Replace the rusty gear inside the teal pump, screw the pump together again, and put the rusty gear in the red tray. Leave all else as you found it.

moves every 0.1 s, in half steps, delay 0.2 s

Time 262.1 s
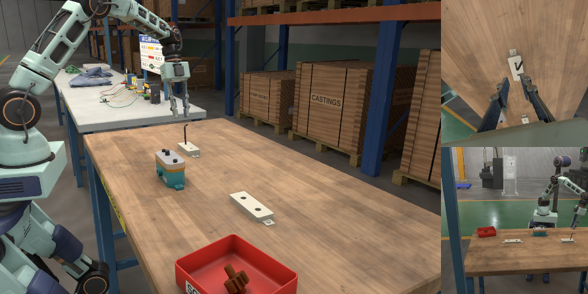C518 R463572572517595474584500555030e408479519

R479514506472446459500
R485522504475454456500
R491530504479460456500
R501542504481466454500
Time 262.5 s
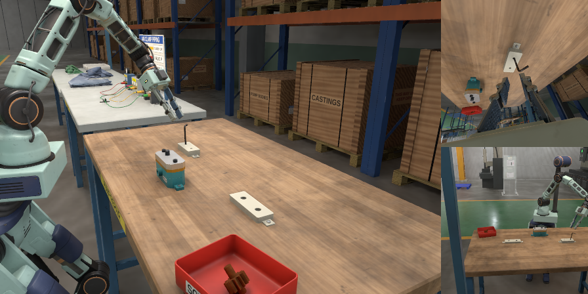C518 R458575573556577468550500587030e396475524

R510550503485476454500
R517552500489482458500
R523542498493488470500
R530532490497492482500
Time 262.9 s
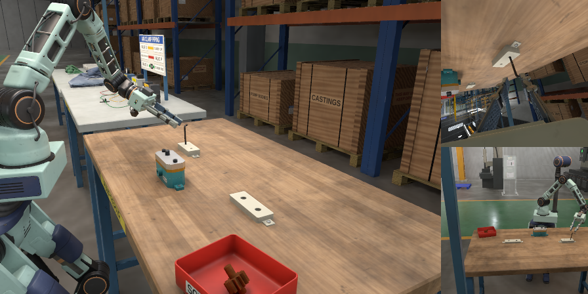C518 R457584573585548477526500597030e390481536

R532518489498496494470
R523508490500500500500
R509502496
hold
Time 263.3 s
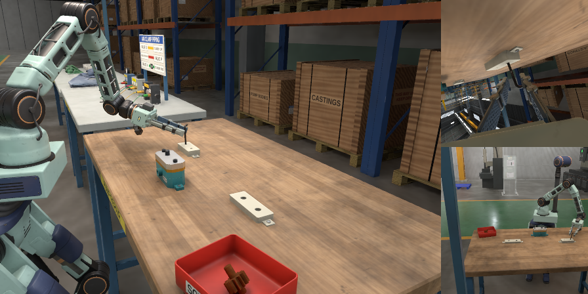C518 R463591572592534481520500598027e391490544

hold
hold
hold
R499500506
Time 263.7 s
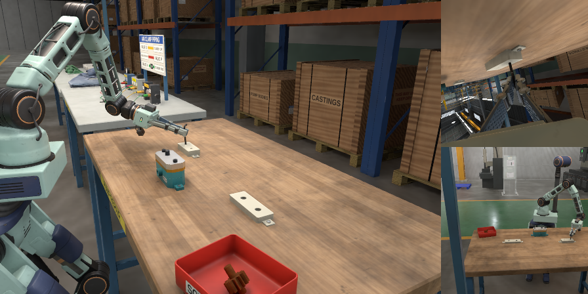C518 R464591570592534481521501598006e392490544

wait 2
R499484506
R499468506
R499456506
R498454504504498502500
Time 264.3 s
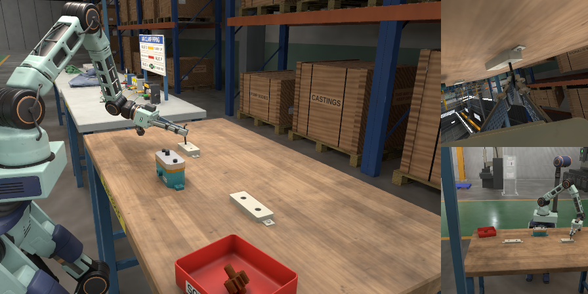C518 R464590571592534480521501598006e392489543

R496442505504498509500
R492430503503496520500
R478430514505488534500
R462440526506478545500
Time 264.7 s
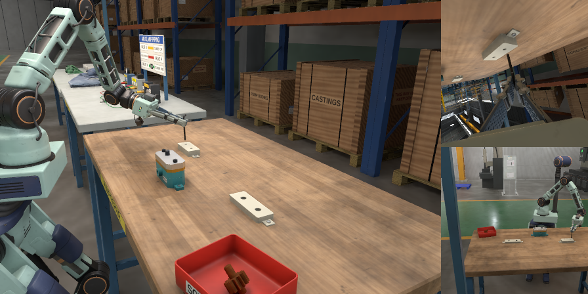C518 R464580572591537482519500598006e389481536

R456454531504474549500
R454466532501474552500
R454484532500474553500
R457500532498474551500
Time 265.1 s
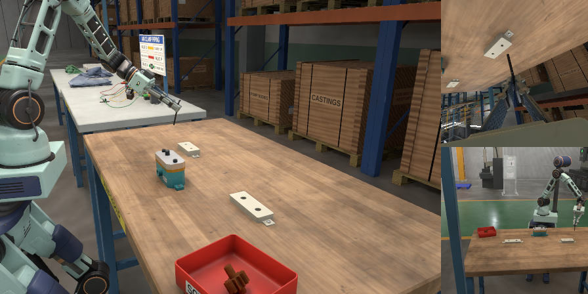C518 R457567576577563496505501600006e384467514

R458512531497474552500
R459522528494476552500
R461530524490476550500
R461536524488476551500
